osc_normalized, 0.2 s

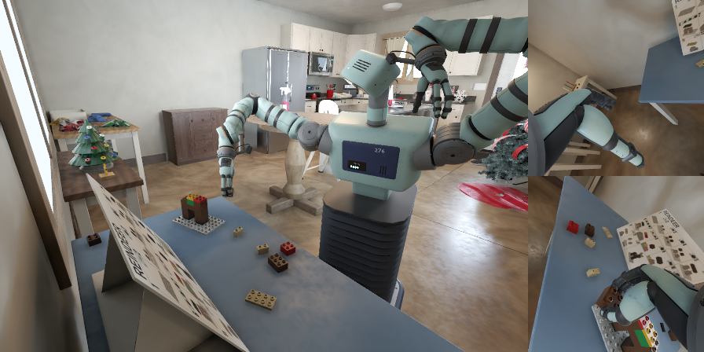R 489 -364 850, 0 0 -100, 85 53 0, 26, tips 13 20 104, 20 58 105, 5 58 105. L 329 151 1136, 0 0 -100, -82 -57 0, 81, tips 13 10 103, 18 -89 104, 3 -90 105. Base. Camera 1060 188 1194, -77 -54 -34, -58 82 0

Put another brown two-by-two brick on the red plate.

[0.142, -0.107, 0.098, 0.009, -0.006, -0.232, 0.73, 0.000, 0.000, 0.000, 0.000, 0.000, 0.000, 0.000, 0.000, 0.000, 0.002, -0.001, 0.000, 0.000, 0.000, 0.000, -1.00, 0.000, 0.000, 0.000, 0.000, 0.000, 0.000, 0.000, 0.000, 0.000, 0.000, 0.000, 0.000]
